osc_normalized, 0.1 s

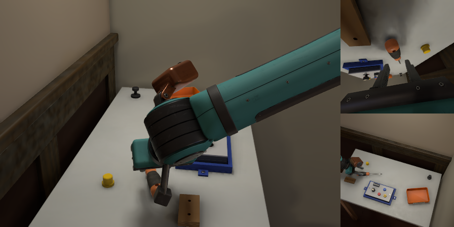R 765 162 58, 42 -57 -71, 81 59 1, 43. Camera 498 747 470, 34 -84 -42, -92 -39 3

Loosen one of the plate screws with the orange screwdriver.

[0.000, 0.000, 0.000, 0.000, 0.000, 0.000, 0.23]
